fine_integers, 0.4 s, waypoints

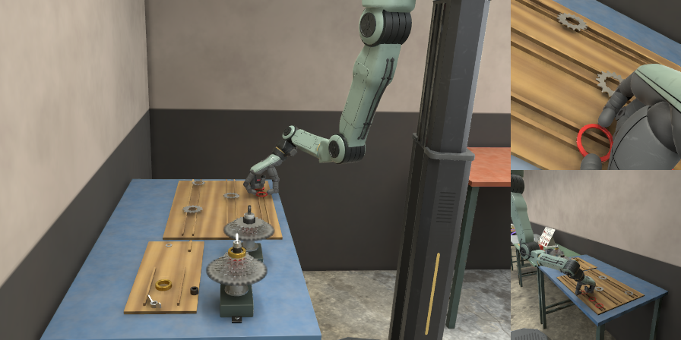R 438 -309 21, -3 22 -97, 99 15 0, 23, tips 22 27 128, 22 85 130, 8 53 83, -13 48 74. Base. Camera 298 1452 678, 9 -95 -30, -99 -10 2
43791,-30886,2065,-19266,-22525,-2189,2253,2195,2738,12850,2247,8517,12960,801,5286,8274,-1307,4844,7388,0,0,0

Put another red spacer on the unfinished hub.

43784,-30845,2929,-19251,-22520,-2192,753,2292,3135,12783,2247,8119,12960,801,5286,7874,-1307,4942,6988,1,0,0
